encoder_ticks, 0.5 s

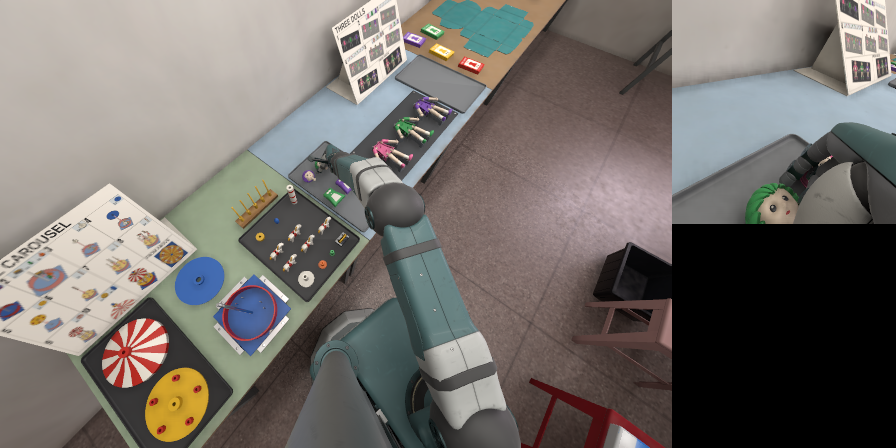R joints -70 72 62 1 42, 290 739 830, -29 38 -88, 79 61 0, 37, tips 15 11 124, 15 82 126, 7 44 74. Torso joints 673. Base. Head 53 66. Camera -24 221 1601, 24 33 -91, 80 -60 0
1249,2869,2749,2055,2529,37,15,11,124,15,82,126,7,44,74,673,0,0,2048,2654,2798

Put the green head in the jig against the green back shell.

1250,2870,2750,2052,2529,29,15,16,124,15,76,126,7,44,73,673,0,0,2048,2653,2798
